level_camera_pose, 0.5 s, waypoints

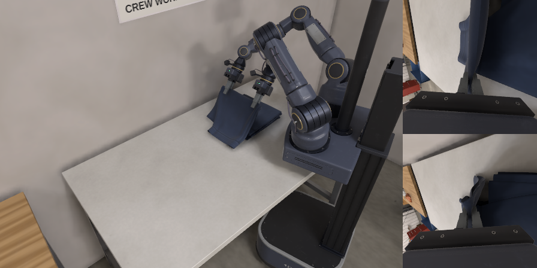R 96 829 1395, -45 79 -41, 58 61 54, 8. L 224 829 1255, -45 79 -42, 58 61 54, 8. Base. Camera 983, -3 62 78, 100 5 0
R524707599455579459558561554008 L556707564455579458558561554008 B500500500

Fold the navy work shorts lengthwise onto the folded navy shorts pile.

R530711604453577456556564552004 L562711569452576456556565552005
